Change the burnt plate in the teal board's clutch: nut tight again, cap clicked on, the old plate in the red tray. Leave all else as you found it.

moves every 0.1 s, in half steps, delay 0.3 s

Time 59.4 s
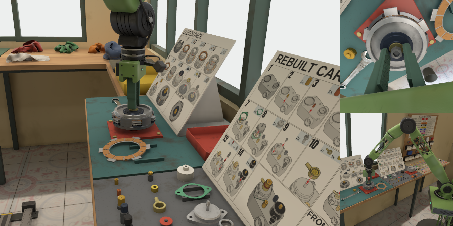C519 R474568457500600500479500402025e436418390

R500500500500576500500
R500500500500576502500
R500500500500576502500
R500500500500576500500
R500500500500574500500
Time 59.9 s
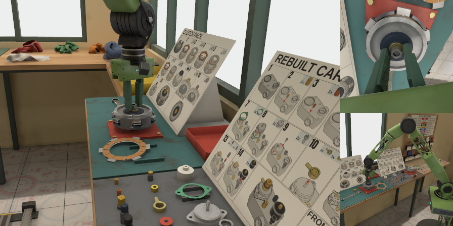C519 R474568457500600500420500440025e436418390

R500500500500574500500
R500500500500576500500
R500500500500576500500
R500500500500576500500
R500500500500576500500
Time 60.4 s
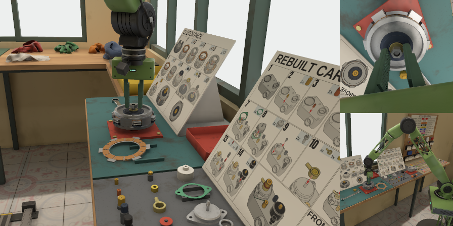C519 R474568457500600500400500506025e437418390

R500500500500566500500
R500500500500552500475
R500500500500530500500
R500500500500512500500
hold
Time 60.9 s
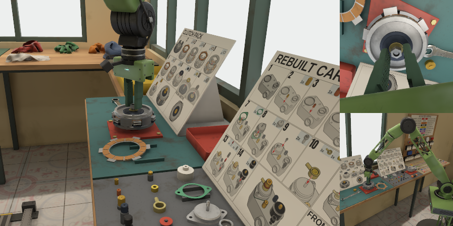C519 R474568457500600500425500566025e436418390

hold
hold
hold
R500500500500486500500
R500500500500468500500
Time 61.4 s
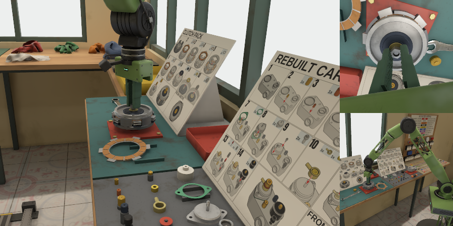C519 R474568457500600500431500573016e437418390

R500500500500446500500
R500500500500430500500
R500500500500420500500
R500500500500418500500
R500500500500418500500
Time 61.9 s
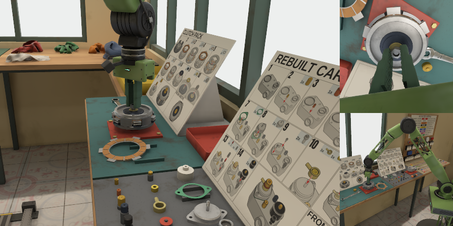C519 R474568457500600500413500549015e437418390

R500500500500418500500
R500500500500418500500
R500500500500418500500
R500500500500418500500
R500500500500418500500
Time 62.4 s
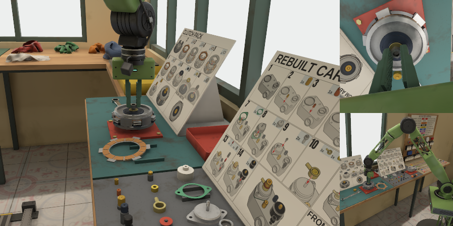C519 R474568457500600500403500476015e437418390

R500500500500418500500
R502500500500418500500
R502500500500418500500
R502500500500418500500
R500500500500418500500
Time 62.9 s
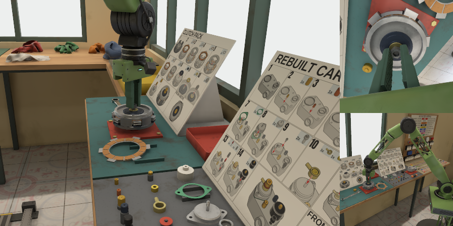C519 R474568457500600500447500415015e436418390

R502500500500418500500
R502500500500418500500
R502500500500420500500
R502498500500430500500
R500494500500444500500
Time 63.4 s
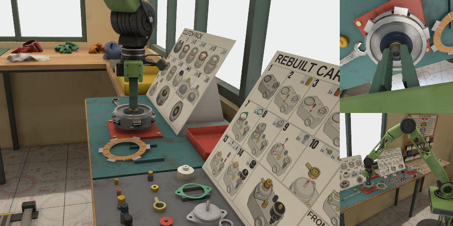C519 R474568457500600500520500402015e437418390

R500494500500466498500
R500496500500486500500
R500500500
R502500500500500500500
hold
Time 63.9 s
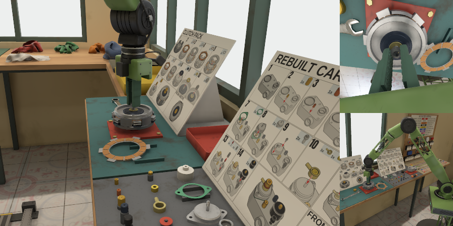C519 R474567457500600500564500423015e436417390

hold
R500492500
R500482500
R502474498500504500500
R506472496500510500500
R515484489500524500500
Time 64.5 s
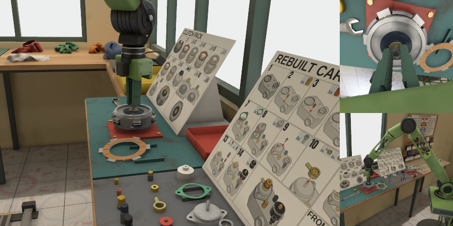C519 R474567457500600500565500424015e436417390

R525502481500538500500
R537518470500556500500
R542524462500570500500
R548526459500578500500
R550528459500580500500
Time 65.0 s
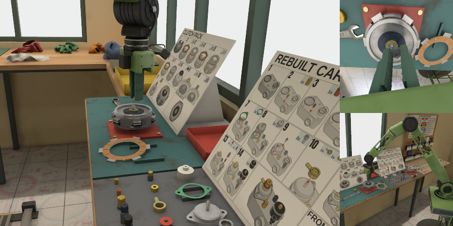C519 R477562454500600500551500414015e437415386

R550526457500578500500
R550526459500578498500
R542530466498568498500
R533538472498552500500
R521548483500532500500
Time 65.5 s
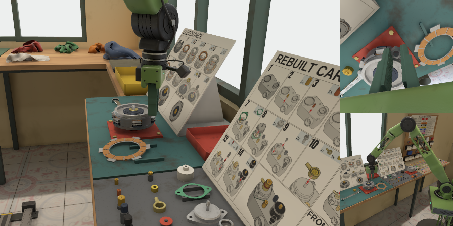C519 R489569444500600500484500401015e447417383

R510556491500516500500
R504550496500508500500
R502538498
R500518500
hold
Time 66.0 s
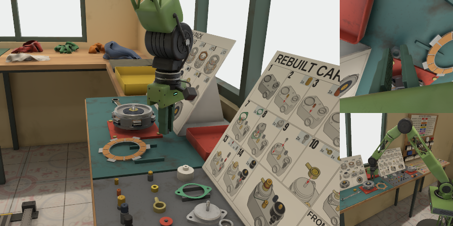C519 R497580437500600500445500416015e455423385

hold
hold
R500500500500500500510
R500500500500500500508
hold
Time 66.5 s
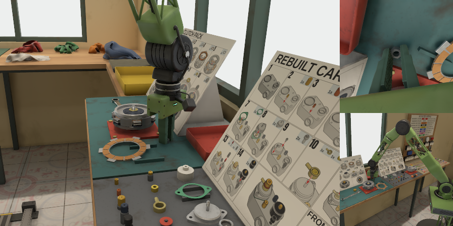C519 R497585437500600500444500417015e457426387

hold
hold
R500492500
R500480500
R500460500
R500440500
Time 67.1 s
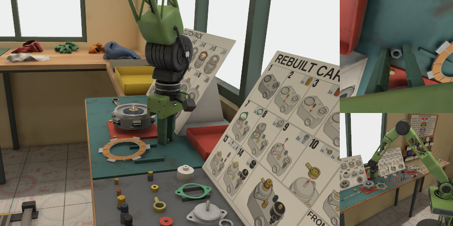C519 R497585437500600500444500417024e457426387

R494434508500496500500
R489442517500494500489
R478460535500490500500
R467474550500484500500
R455488568500478500500
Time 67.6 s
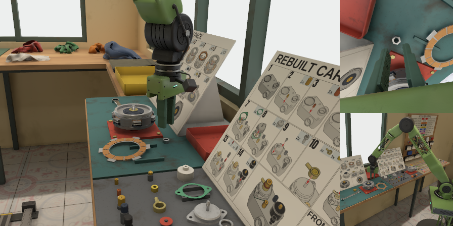C519 R497572438500600500445500416024e453420382

R448494579500474500500
R446494585500474500500
R448496581500474500500
R457498566500478500500
R467500550502484500500
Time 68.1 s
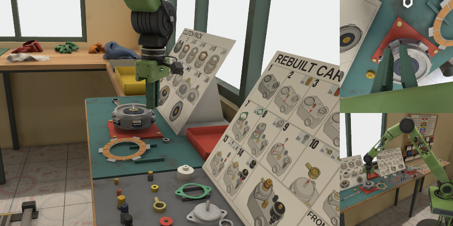C519 R486567455500600500461500408013e444419387

R481510529
R493520512500496500500
R498524504
R498522502
R500514500
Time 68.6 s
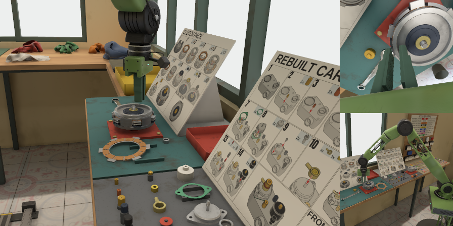C519 R477568468500600500475500403013e438423396

hold
hold
R500500500500500500487
hold
hold
hold
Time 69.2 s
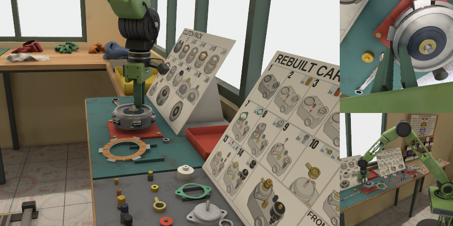C519 R477572469500600500476500403013e439425398

hold
hold
hold
R500494500
R500484500502500502500
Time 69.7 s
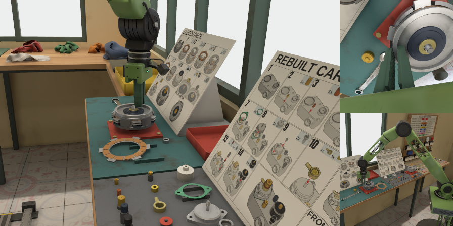C519 R477572469500600499476500403007e439425398

R500468500
R500456500
R496452502
R492460506
R483478517
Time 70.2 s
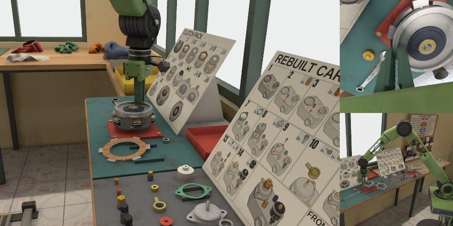C519 R477569469500600501476501403007e438423397

R471496528
R456508542
R443514555
R429518566
R425520570
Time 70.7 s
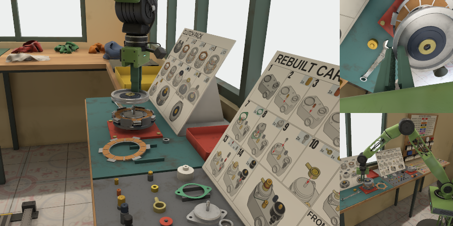C519 R473561472500600501476500403007e434421395

R431522566
R443526553
R458538538
R471550528
R485558517
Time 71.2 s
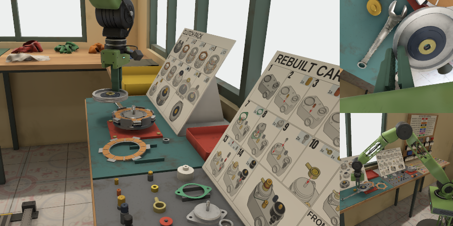C519 R455566489500600500476500403007e425427407

R494556506
R498544500
R500528500
R500512498
hold
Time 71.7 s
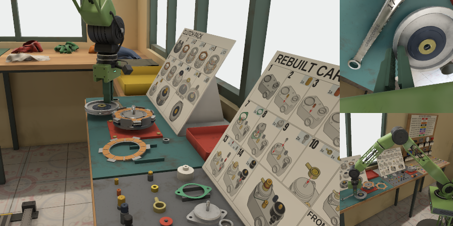C519 R448580495500600501476500403007e423436416

R500500500
hold
R500502500500500500510
R500500500500500500506
R500500500
hold
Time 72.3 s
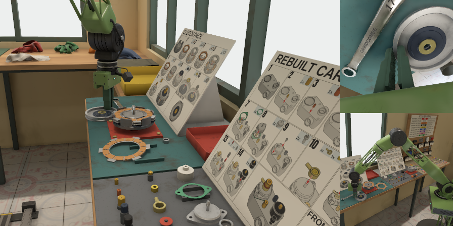C519 R448584495500600500476500403007e423438418

hold
R500492500
R500478500
R502468496500504500500
R508464492500512500516
R519468481500528500500
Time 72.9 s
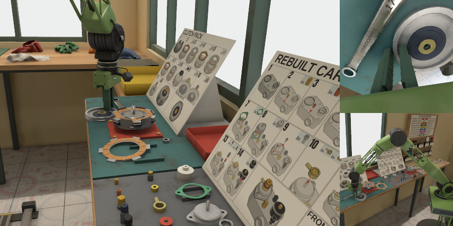C519 R448584495500600500476500403013e423438418

R530474468500544500500
R542480454500562500500
R549478445500574500500
R555474443500578500500
R553478443500578500500
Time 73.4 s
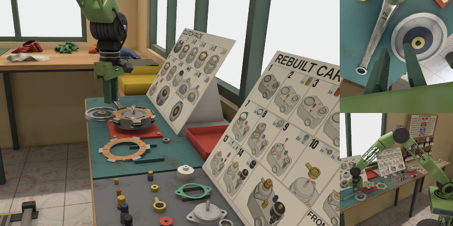C519 R452575491500600500457500410029e424432412

R546482452500568500500
R534486462498552500500
R523502477498534500500
R511518487500518500500
R506528494
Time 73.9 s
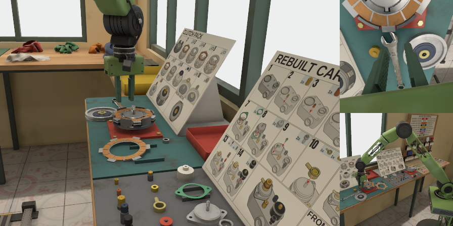C519 R466570477500600501410501457029e431425402

R502528496
R500520496
hold
hold
hold
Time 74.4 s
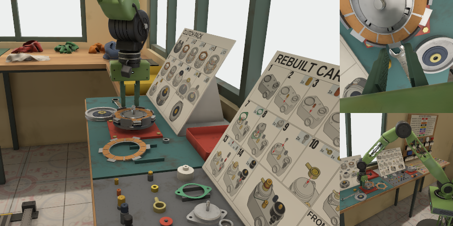C519 R469574473500600501404500473029e434426402

R500500500500500500471
hold
hold
hold
hold
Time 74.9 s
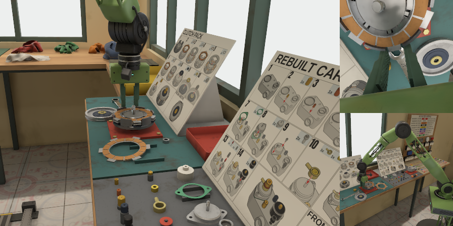C519 R469575473500600501404500473022e435427402

hold
hold
hold
R500496500
R502490500
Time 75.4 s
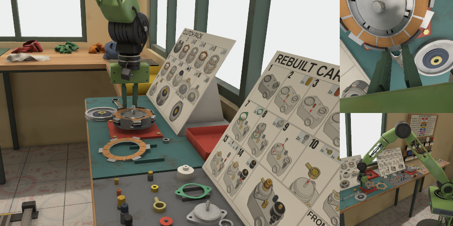C519 R469575473500600501404500473019e435427402

R502480500498500500500
R500466500
R496456502
R492452508500502500500
R487458515
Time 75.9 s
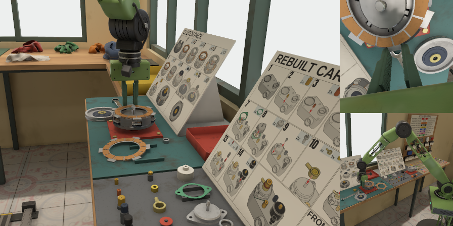C519 R469572473500600500404500473019e434426401

R479474523500504500500
R470492532500506500500
R458510544500508500500
R449522555500510500500
R441532565500512500500
